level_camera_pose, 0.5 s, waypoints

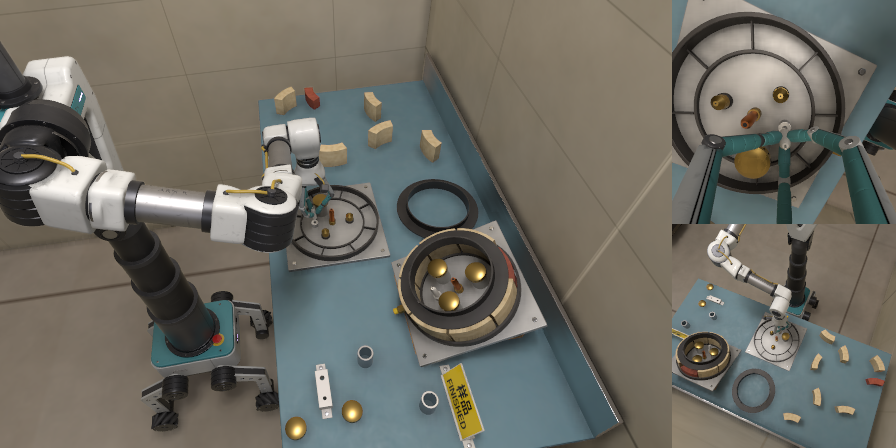R -104 1006 853, 0 100 0, -100 0 -4, 8, tips 0 -9 198, 9 6 199, -9 6 199. Base. Camera 1086, -3 78 62, 100 4 0
R474751463500600500400500496008t500500500i500500500m500500500 B500500500

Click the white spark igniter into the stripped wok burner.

R474753463497600498400497496009t500514495i478488489m522489490
